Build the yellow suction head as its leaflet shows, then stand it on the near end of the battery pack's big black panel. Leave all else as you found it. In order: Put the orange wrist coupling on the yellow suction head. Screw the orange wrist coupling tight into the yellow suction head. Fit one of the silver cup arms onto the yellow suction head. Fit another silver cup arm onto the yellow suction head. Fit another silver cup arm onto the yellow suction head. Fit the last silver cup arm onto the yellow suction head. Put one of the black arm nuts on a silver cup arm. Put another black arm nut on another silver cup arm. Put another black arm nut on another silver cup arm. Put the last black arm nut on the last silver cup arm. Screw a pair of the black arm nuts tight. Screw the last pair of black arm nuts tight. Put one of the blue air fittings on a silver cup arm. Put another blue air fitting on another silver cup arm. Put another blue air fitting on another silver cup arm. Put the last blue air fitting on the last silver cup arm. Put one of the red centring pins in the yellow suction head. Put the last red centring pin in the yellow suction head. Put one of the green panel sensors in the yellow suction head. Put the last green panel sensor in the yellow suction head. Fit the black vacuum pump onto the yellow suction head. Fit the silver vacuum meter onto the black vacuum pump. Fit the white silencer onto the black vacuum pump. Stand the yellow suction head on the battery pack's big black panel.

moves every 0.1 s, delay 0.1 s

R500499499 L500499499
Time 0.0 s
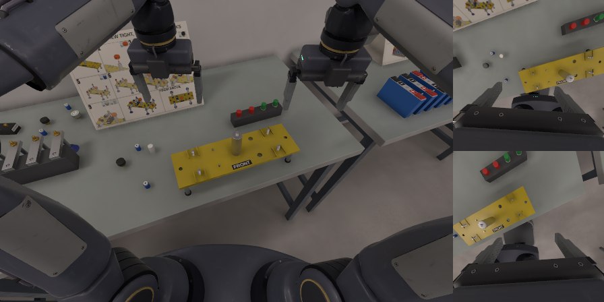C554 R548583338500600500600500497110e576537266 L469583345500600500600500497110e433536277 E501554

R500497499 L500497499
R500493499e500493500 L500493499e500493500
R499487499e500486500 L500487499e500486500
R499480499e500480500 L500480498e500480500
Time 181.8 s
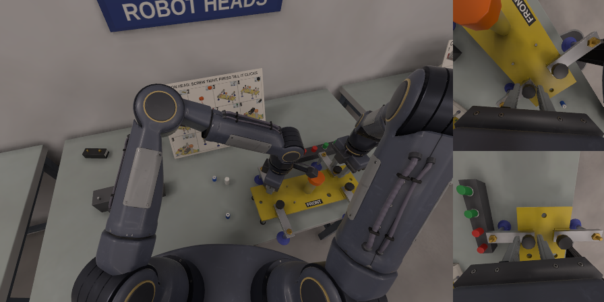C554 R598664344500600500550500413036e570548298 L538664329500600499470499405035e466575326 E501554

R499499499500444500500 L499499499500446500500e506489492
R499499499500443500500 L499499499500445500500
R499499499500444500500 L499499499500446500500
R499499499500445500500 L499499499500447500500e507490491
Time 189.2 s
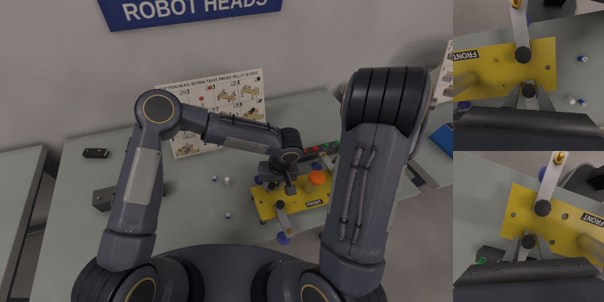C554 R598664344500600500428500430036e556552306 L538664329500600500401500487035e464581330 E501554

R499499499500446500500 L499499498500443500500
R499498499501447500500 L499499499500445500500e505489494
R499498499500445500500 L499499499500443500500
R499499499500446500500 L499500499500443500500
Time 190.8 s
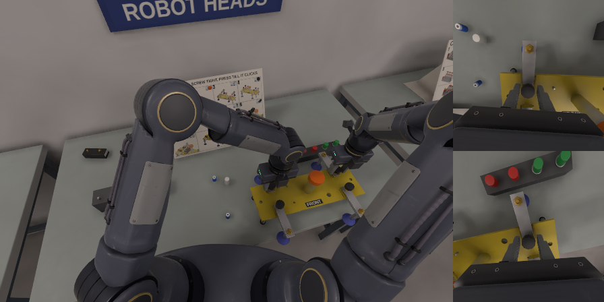C554 R598664344500600500600500510036e579549293 L538664329500600499594500535035e476560312 E501554

hold
R499499499500500500465 L499499499501500500465
hold
hold
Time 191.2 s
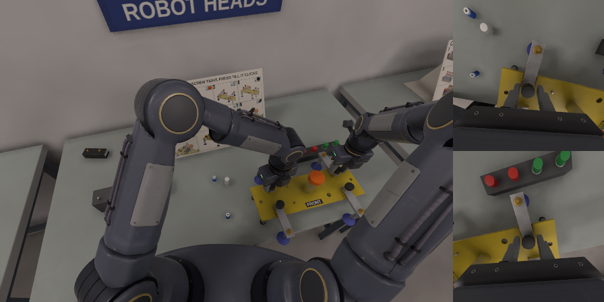C554 R598664344500600500600500510036e579549293 L538664329500600500592500539035e476560311 E501554

hold
hold
hold
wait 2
R499499499500520500500 L500500500500522499500
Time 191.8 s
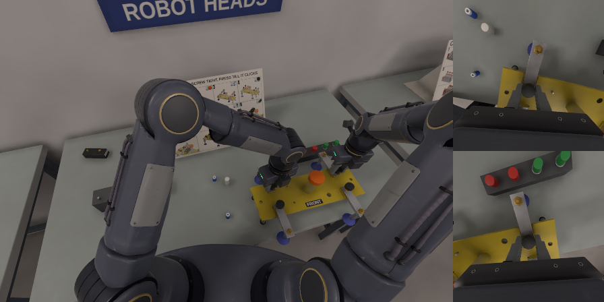C554 R598664344500600500600500510027e579549293 L538664329500600500592500539026e476560311 E501554

R499499499500541500500 L500500500500544499500
R499499499500549500500e483500510 L500500500500554499500e488513517
R499499499500549500500 L500500500500554499500
R499499499500549500500 L500500500499554499500
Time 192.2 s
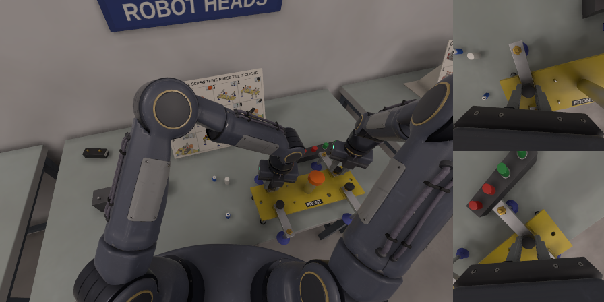C554 R598664344500600500585500448027e573548296 L538664329500600500596500471026e473564317 E501554

R499499499500550500500 L500500500499556500500
R499499499500550500500 L500500500500555499500e491515514
R499499499500551500500 L501500499500555499500
R499499499500550500500 L501500499500556499500
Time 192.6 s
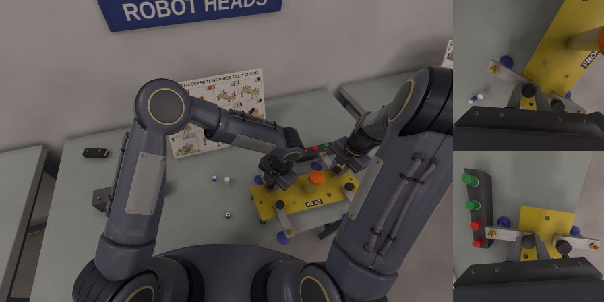C554 R598664344500600500527500404027e567549300 L538664329499600500546500411026e469569322 E501554

R499499499500549500500 L501500499499555499500e491516513
R499499499500550500500 L501500499499555499500
R499499499500550500500 L501500499499555499500
R499499499500549500500 L501500499499554499500
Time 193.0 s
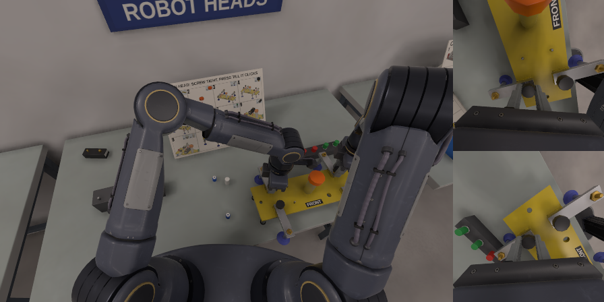C554 R598664344500600500456500410027e559551304 L538664329499600500468500405026e466574326 E501554

R499499499500548500500 L501500499499554500500e494516510
R499499499500545500500 L501500498499555500500
R499499499500541500500 L501500498499555500500
R500500498500538500500 L500500498499555500500e496515508
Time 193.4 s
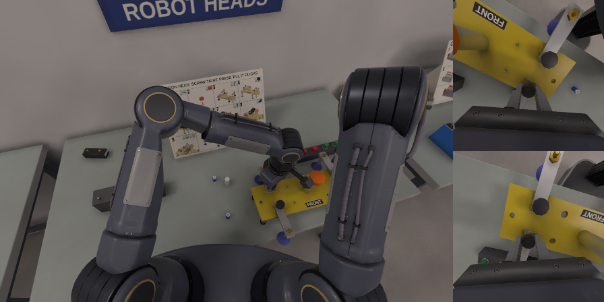C554 R598664344500600500412500453027e553553307 L538664329499600501411500454026e464580329 E501554

R500500498500537500500 L500500498499555500500
R499500498500537500500 L500500498500549500500
R499500498500537500500 L500500500500542500500e497512505
R499500498500537500500 L500500499500538500500
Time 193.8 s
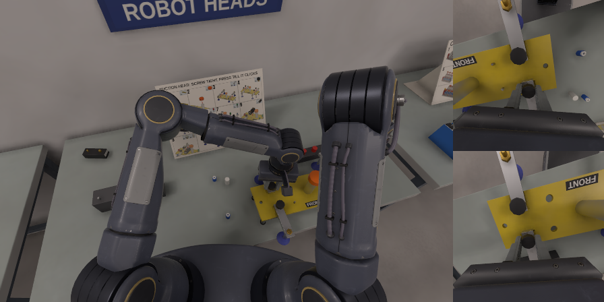C554 R599664344500600500400500504027e547556311 L538664329499600500402499521027e463584331 E501554

R499500498500537500500 L500500499500538499500
R499500499500537500500 L500500499500538499500
R499500499500534500500 L500500499500537500500e498509504
R499500499500523500500 L500500499500537500500
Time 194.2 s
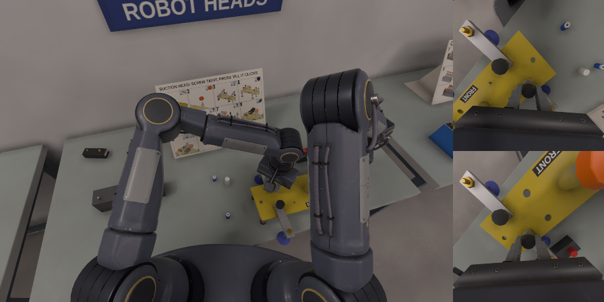C554 R599664344500600500415500552027e542560314 L538664329499600500426499567027e462587333 E501554

L500500499500537500500
L500500499500537500500e498511504
L500500499500535499500
L499500499500523499500
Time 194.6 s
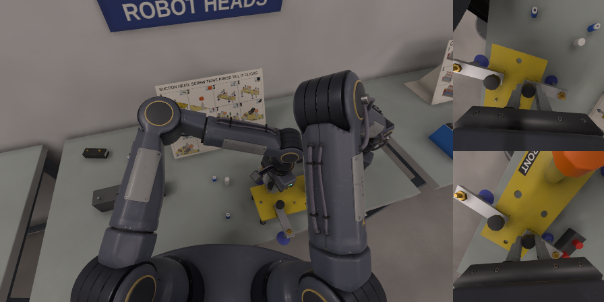C554 R598664344500600500419500558027e541560314 L538665329500600500468500595027e461591334 E501554

L499500499
L499500499500503500500
hold
R499500499500503500500
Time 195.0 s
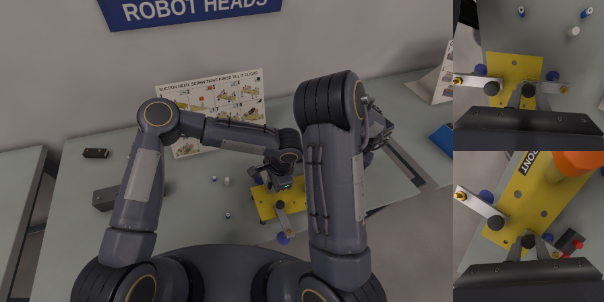C554 R598664344500600500419500558027e541560314 L538665329500600500474500597026e461591334 E501554

R499500499500514500500
R499500499500526500500
R499500499500531500500e488513509
R499501498500530500500e480525515
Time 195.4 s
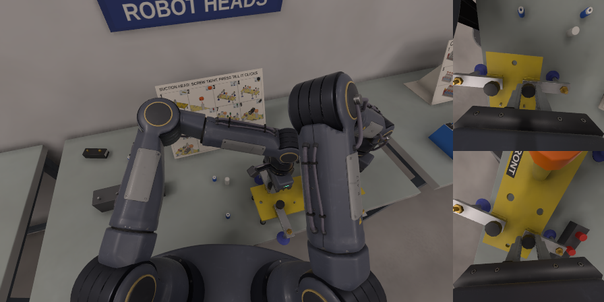C554 R598664344500600500434500575027e540562315 L538665329500600500475500597026e461591334 E501554

R499500499500523500510e473536519
R499500499500512500508
hold
hold
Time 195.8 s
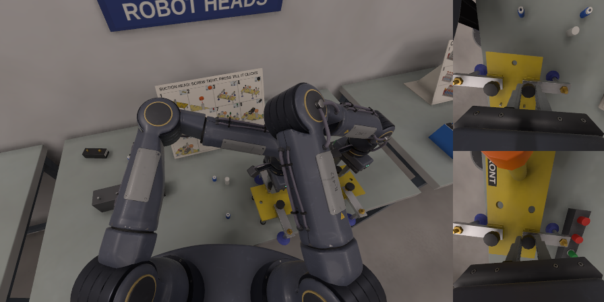C554 R598664344500600500455499589037e532572321 L538664329500600500475500597026e461591334 E501554

hold
hold
R500499499500490500500
R499499499500469500500e504494498
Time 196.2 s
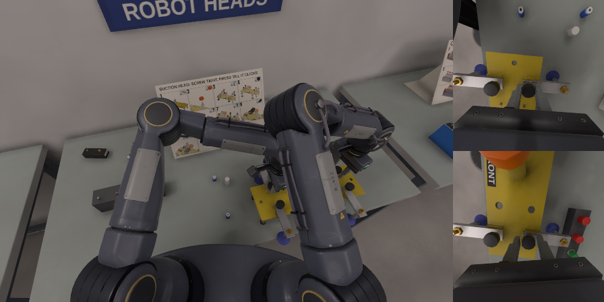C554 R598664344500600500451500587035e532571320 L538664329500600500475500597026e461591334 E501554

R499499499500453499500
R499499499500447499500
R500499499500444500500
R500499499500445500500
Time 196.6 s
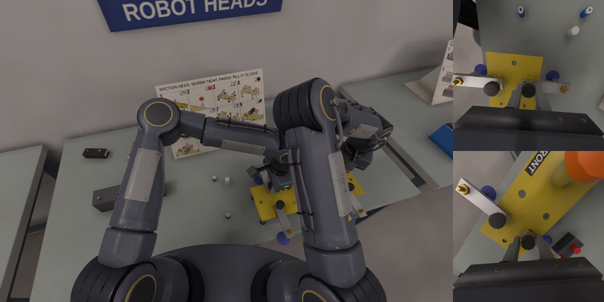C554 R598665344500600500405500531035e537565317 L538665329500600500475500597026e461591334 E501554

R499499499500446500500
R499499499500445500500e516487491
R499498499500456500500
R499498499500476500500
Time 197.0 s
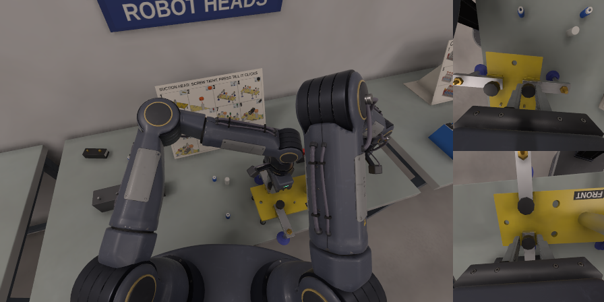C554 R598665344500600500409500458035e543559313 L538665329500600500475500597026e461591334 E501554

R499499499
hold
R499499499500500500465
hold
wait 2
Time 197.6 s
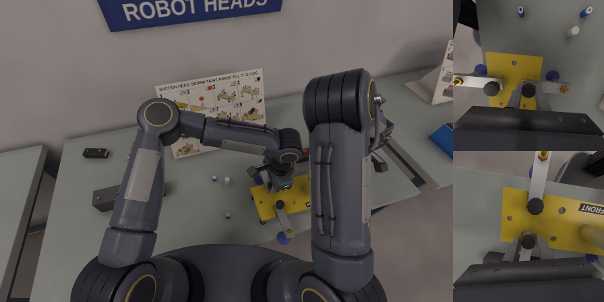C554 R598665344500600500412500452035e544558313 L538665329500600500475500597026e461591334 E501554

hold
hold
hold
R499499499
hold
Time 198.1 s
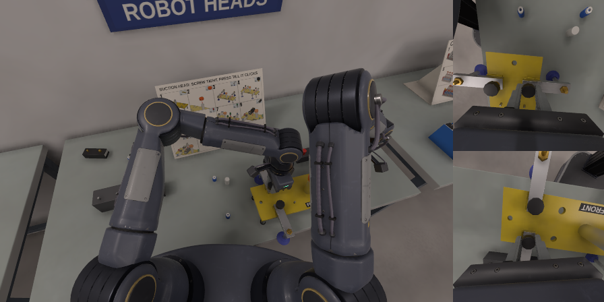C554 R598665344500600500412500452027e544558313 L538665329500600500475500597026e461591334 E501554

hold
R499499499500512500500
R499499499500524500500
R499499499500533500500
R499500499500535500500
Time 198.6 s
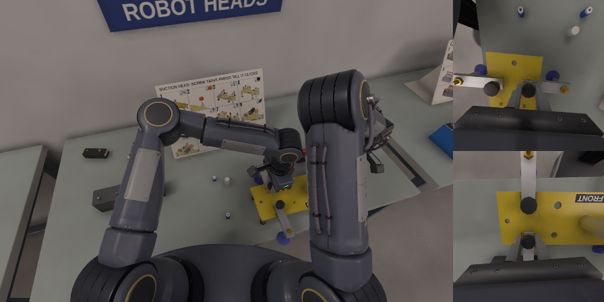C554 R598665344500600500404500472027e542560314 L538665329500600500475500597026e461591334 E501554

R499500499500537500500
R499500499500537500500
R499500499500537500500e487514509
R499500499501537500500
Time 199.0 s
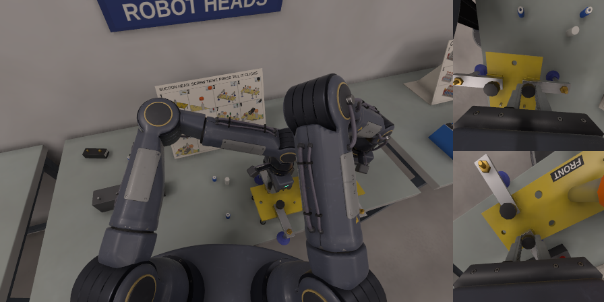C554 R598665344500600500403500523027e538564316 L538665329500600500475500597026e461591334 E501554

R499500499500536499500
R499500499500537500500
R499500499500537500500
R499500499500535500500
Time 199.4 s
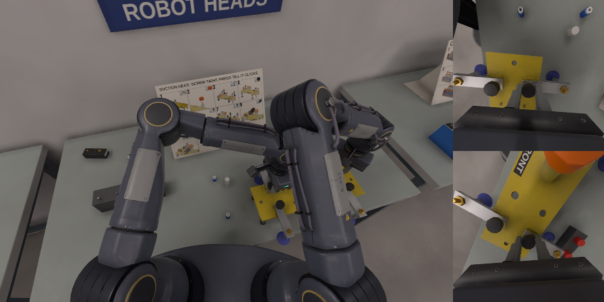C554 R598665344500600500432500573027e533570320 L538665329500600500475500597026e461591334 E501554

R499500499500522500500
hold
R499500499500503500500
hold
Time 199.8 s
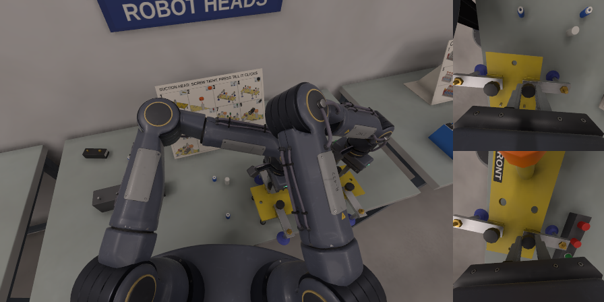C554 R599665344500600500446500584027e532571321 L538665329500600500475500597026e461591334 E501554

hold
R499500499500501500513 L499500499500501500513
hold
hold
hold
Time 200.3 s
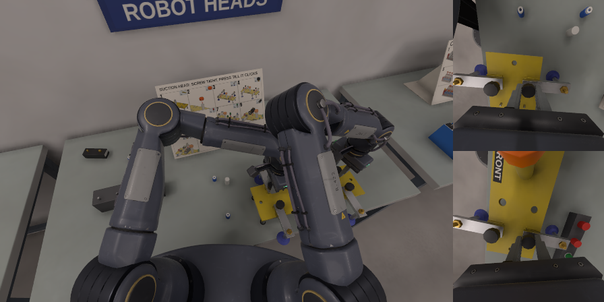C554 R598665344500600500447500585040e532571321 L538665329500600500475500597027e461591334 E501554

hold
hold
R499497499
R499489499500498500500e496499498
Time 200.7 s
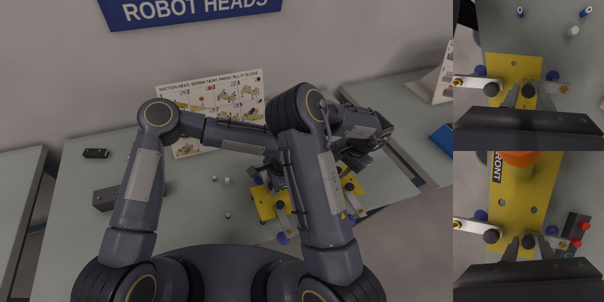C554 R598665344500600500448500585040e532571320 L538665329500600500476500597039e461591334 E501554

R499480499500493500500 L500498499
R499481498500479500500 L499489499500497500500
R500486498500465500500 L499480499500492500500
R500490498500456500500 L500480498501478500500
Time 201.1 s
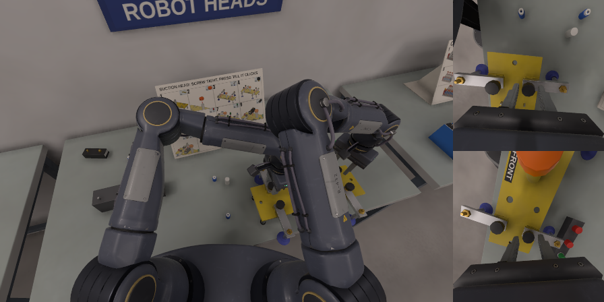C554 R598658344500600500431500572040e532568318 L538662329500600500473500596039e461590334 E501554

R500491498500454500500 L500486498500464500500e501487495
R499492497500453500500 L499489498500455500500e501488495
R499492497500453500500 L499491498500453500500e501488495
R500492496500453500500 L500491497500452500500e502486494
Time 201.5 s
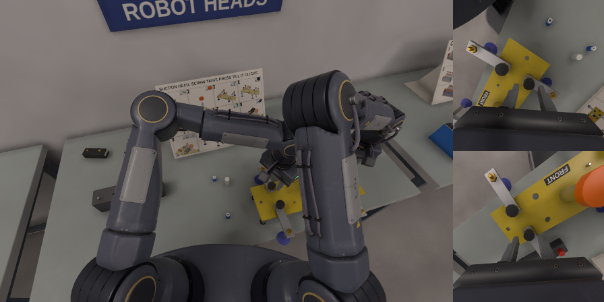C554 R598655343500600500401500513040e536560312 L538656328500600500428500569039e461584332 E501554

R501493496501453500500 L500492496500452500500e503486493
R500494496501453500500 L500493496500452500500e503486493
R500495495500452500503 L500494495500452500503e503486492
R500495495500453500500 L500494495500452500500e503486492
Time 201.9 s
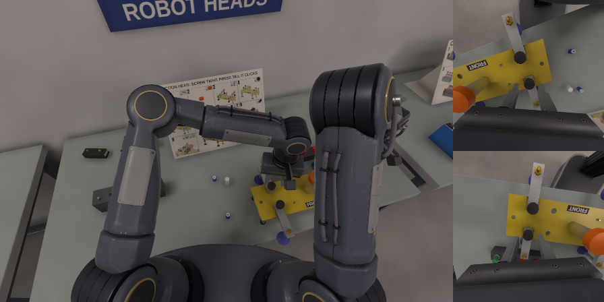C554 R599652342500600500421500439040e545550304 L538653327500600500400500497039e462577328 E501554

R500495495500453500500 L500494494500451500500e504486491
R500495495500454500500 L500495494500452500500e504487491
R500496494500453500500 L500496494500453500500e505487491
R501497494500453500500 L500497494500453500500e505487491
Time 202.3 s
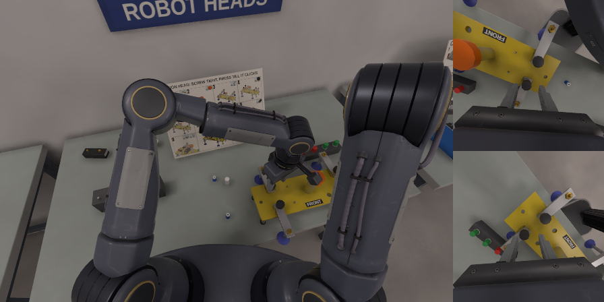C554 R599651340500600500479500402043e553545297 L539651325500600500426499432042e464570324 E501554

R500497494500453500500 L501497493500452500500e505487490
R500498494500453500500 L500497493500452500500e506488490
R500498494500454500500 L500497494500453500500
R501498494500454500500 L500498494500452500500
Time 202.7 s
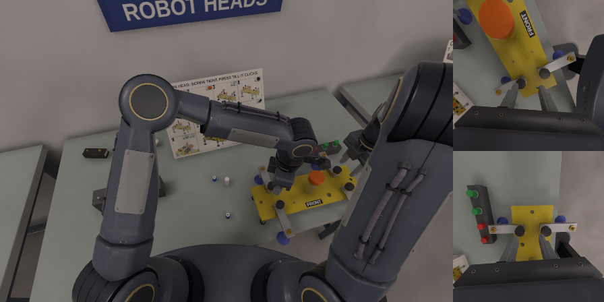C554 R600650338500600500546500411043e561542291 L539650323500600500488500401042e466565319 E501554

R501498494500453500500 L501499493500452500500
R500498493500452500500 L501499493500451500500
R500498493500453500500 L500499493500451500500e506490488
R500499494500453500500 L500499493500452500500e506491489
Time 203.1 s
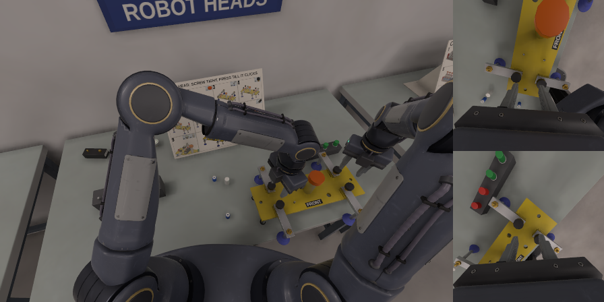C554 R601650336500600500592500461043e568541285 L540650320500600499555500417042e469559314 E501554

R500499494500452500500 L500499493500452500500
R500499494501453500500 L501500493500452500500
R501500493501453500500 L501500493500452500500
R501500493500454500500e507500494 L501500493500453500500
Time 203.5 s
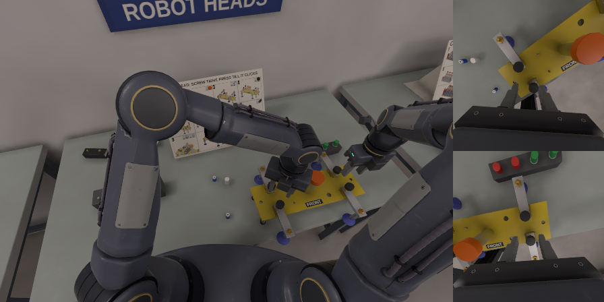C554 R601650334500600500598500521043e572540281 L541650318500600499593500464042e471556309 E501554

R500500494500453499500 L500501493500451500500
R500500494500453499500 L500501493500451500500
R500500493500453500500 L501501493501452499500e508493486
R501501493500453500500 L501503493501453500500
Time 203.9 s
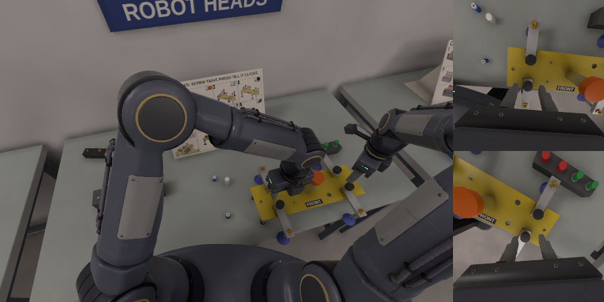C554 R602650331500600500555500584043e577540277 L541651315501600500591500542042e476551301 E501554

R500502494500453500500 L500504493500452500500
R500503494500452500500 L500505493500452500500
R500504493500453500500 L500506494500453500500
R500504494500453500500 L500507495500456500500
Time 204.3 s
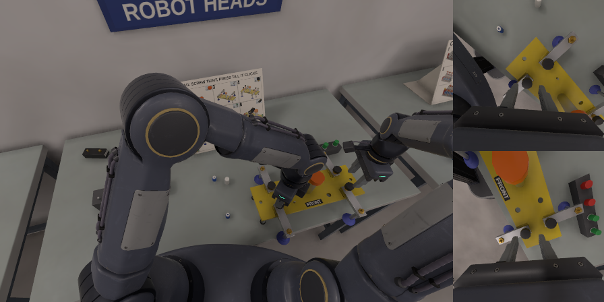C554 R602652329500600500488500599043e580541275 L542653313500600500542500591042e481548294 E501554

R500505495500453500500 L499507496500462500500
R500506496500457500500 L499506498501472500500
R500506497501464500500 L499504499501481500500
R499505498501473500500 L499502499500490499500
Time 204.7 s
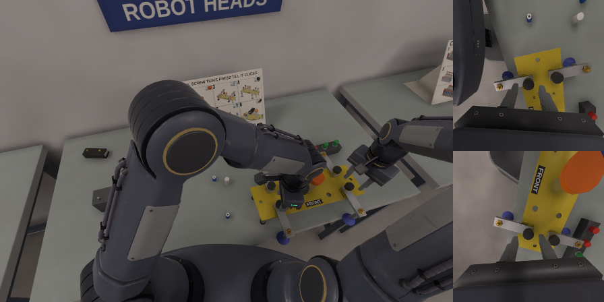C554 R603655327500600500433500574043e583542274 L542656312500600501499499600042e485548289 E501554

R499504498500481500500
R499501499500491500500
hold
R499499499
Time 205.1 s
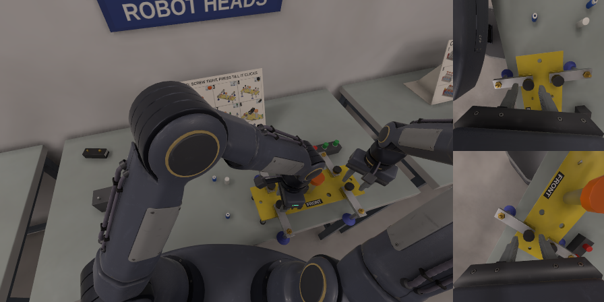C554 R603656327500600500421500561043e584542274 L542656312501600500496500600042e485548289 E501554

hold
R499501499 L499500499
R499508499 L499507499e509503496
R499515500 L500515499e515505495
R499516500 L500517499e514507498
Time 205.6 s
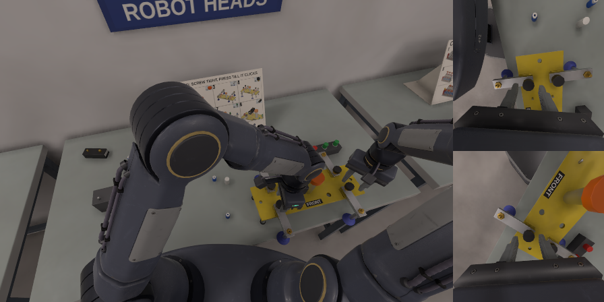C554 R603657327500600500421500561043e584543275 L542657312501600500497500600042e486548288 E501554

R499513499 L499514499e509507502
R498508498 L498508499500500500500
hold
hold
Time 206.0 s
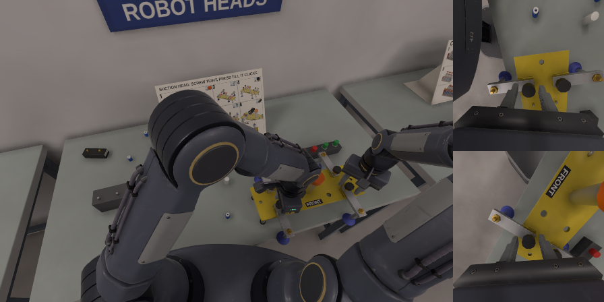C554 R602663327500600500421500561043e585545279 L542663312500600500497500600042e490550288 E501554

R500498500500500500460 L499499499500500500460
R500499500500500500460 L499499499500500500460
R499499499500500500460 L499499499500500500460
hold
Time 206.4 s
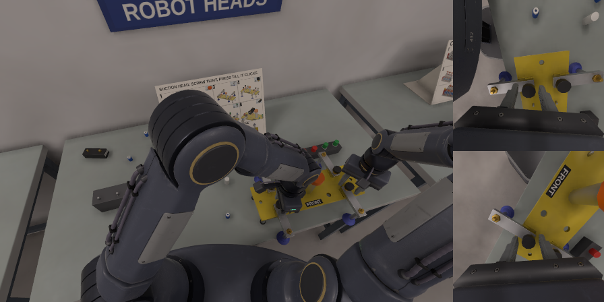C554 R603663327500600500421500561043e585545280 L542663312500600500497500600042e490550288 E501554

R499499499500500499463 L499499499500500500464
R499499499
hold
hold
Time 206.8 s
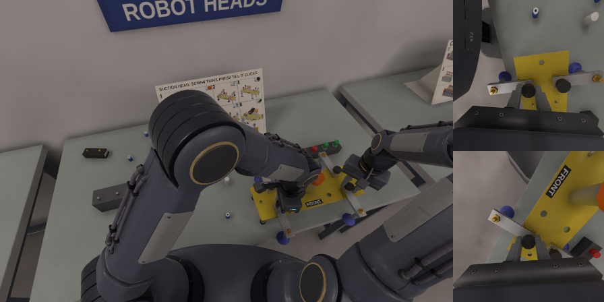C554 R602663327500600500421500561027e585545279 L542663312500600500497500600026e490550288 E501554

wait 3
R499499499500523500500e494499505 L499500499500522500500
R499499499500546500500 L499500499500544500500
R499499499500555500500 L499500499500554500500
R499499499500556500500 L499500499500554500500
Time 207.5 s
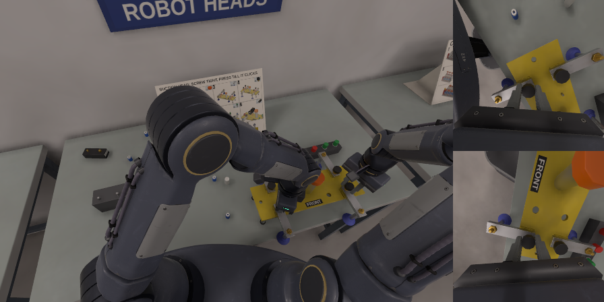C554 R602663327500600500462500593027e582544281 L542663312500600500546500589026e487551293 E501554

R499499499500557500500 L500500499500554500500
R499499499500556500500e486499511 L500500499500554500500e488508521
R499499499500556500500 L500500499500554499500
R499499499500557500500 L500500499500554499500
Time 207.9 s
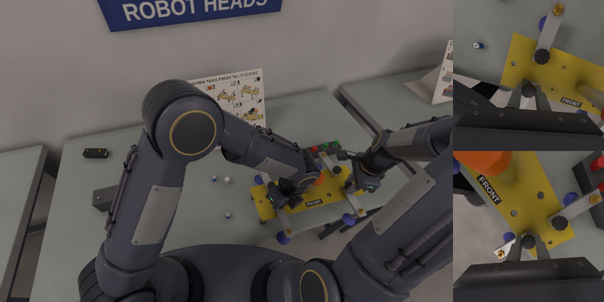C554 R603663327500600500544500590027e577543285 L542663312500600500596500529026e483554301 E501554

R499499499500556500500 L500500499500554500500
R499499499500557500500 L500500499500555500500
R499499499500557500500 L500500499499555500500
R499499499500556500500e481502515 L500500499499554500500e490514520
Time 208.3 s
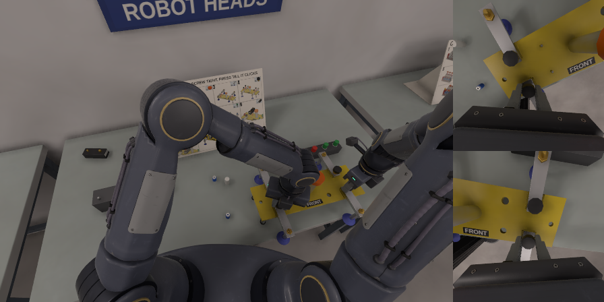C554 R603663327500600500596500529027e571544289 L542663312500600500588500452026e479558308 E501554

R499499499500556500500 L500500499500554500500
R499499499500557500500 L500500499500555499500
R499499499500556500500 L500500499500553499500
R499499499500556500500 L500500499500554500500e493515516
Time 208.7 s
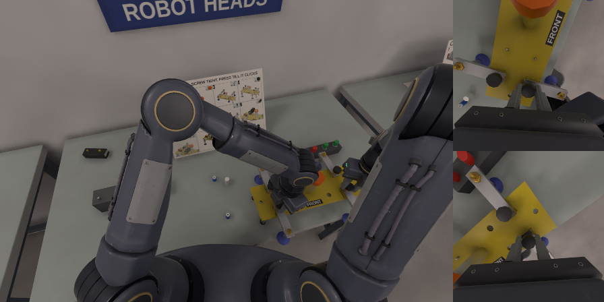C554 R603664327500600500586500449027e563545295 L542664312500600500528500404026e476563315 E501554

R499499499500557500500 L500500499500555500500
R499499499500555500500e477511519 L500500499499553499500
R499499499500557500500 L500500499499554500500
R499499499500556500500 L500500499500554500500
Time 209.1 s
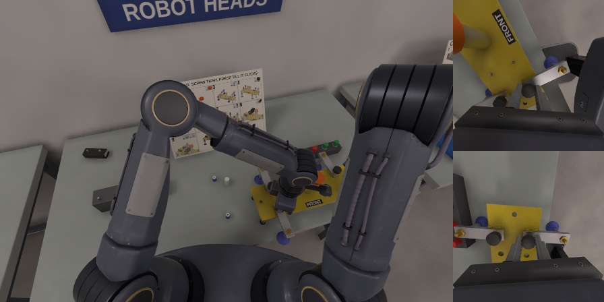C554 R603664327500600500520500402027e553549302 L542664312499600500450500413026e473569321 E501554

R499499499500556500500 L500500499499554500500e495517513
R499499499500556500500 L500500499499554500500
R499499499500556500500 L500500499499554500500
R499500499500555500500e479520518 L500500499500554500500
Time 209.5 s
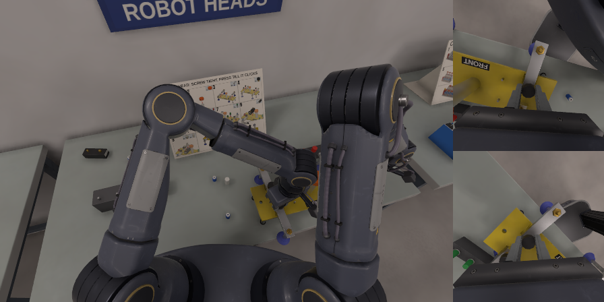C554 R603664327500600500449500414027e547553308 L542664312499600500406500466026e472574324 E501554

R499500499500556500500 L500500499500554500500
R499500499500557500500 L500500499499554500500e496517510
R499500499500557500500 L500500499500554500500
R499500499500556500500 L500500499500554500500
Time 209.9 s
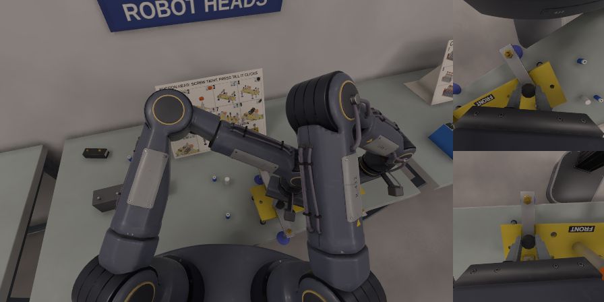C554 R603664327500600500402500478027e539561315 L542664312500600500410500543026e470580328 E501554

R499500499500556500500e485523514 L500500499500555500500e497515507
R499500499500557500500 L500500499500555500500
R499500499500557500500 L500500499500550500500
R499500499500553500500e496509504 L500500499500532500500
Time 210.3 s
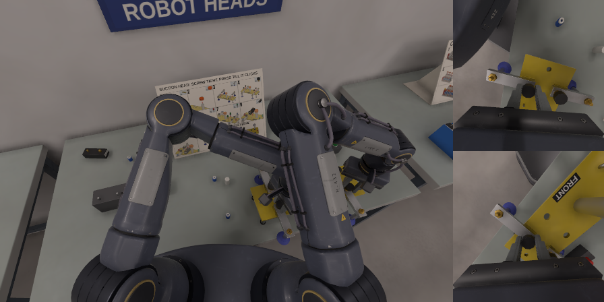C554 R603664327500600500424500565027e532572321 L542664312500600500475500597026e469586331 E501554

R499500499500534500500 L500500499500512500500
R499500499500513500500
hold
hold
